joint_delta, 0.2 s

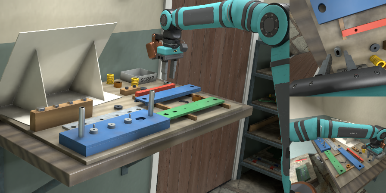R joints -8 16 86 0 78 -14, 811 103 56, 0 0 -100, -38 93 0, 36. Base. Camera -734 896 493, 87 -39 -29, -39 -92 7

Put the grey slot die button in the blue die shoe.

R500502512500486495500 B500500500
